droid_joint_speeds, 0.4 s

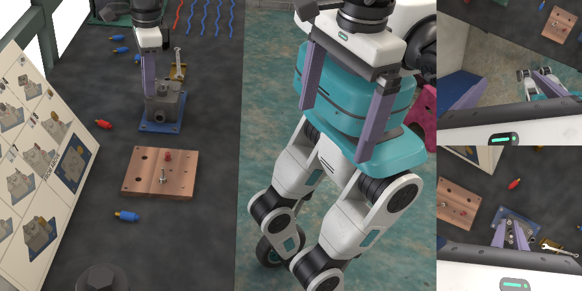R joints 89 40 -81 95 -90 99 -115, 487 -196 102, 0 0 -100, -19 -98 0, 19. L joints -25 125 54 103 127 -103 41, 370 310 304, 0 0 -100, 0 -100 0, 128. Torso joints 342. Base. Camera 803 740 727, -37 -68 -63, -90 44 6

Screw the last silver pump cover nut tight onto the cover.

[-0.07, 0.00, -0.01, 0.01, -0.05, -0.05, -1.60, 1.00, 0.00, 0.00, 0.00, 0.00, 0.00, 0.00, 0.00, 0.00, 0.000, 0.000, 0.000, 0.000]
